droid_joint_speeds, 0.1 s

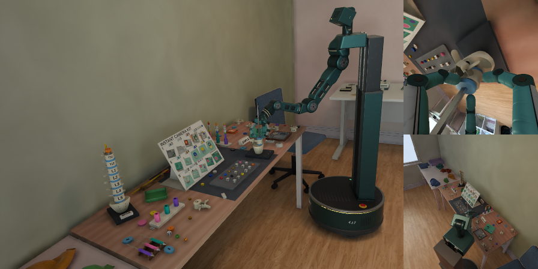R joints -31 35 74 2 -49 -154, 598 370 116, 15 47 -87, -95 -18 -26, 45, tips 0 -30 137, 28 16 142, -25 15 136. Torso joints 610. Base. Camera 466 2236 841, 25 -91 -33, -97 -22 -12

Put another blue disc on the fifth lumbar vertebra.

[0.00, 0.04, 0.17, 0.00, -0.21, 0.01, 0.61, 0.000, -0.030, 0.045, 0.045, 0.026, 0.042, -0.050, 0.028, 0.065, 0.000, 0.000, 0.000, 0.00]
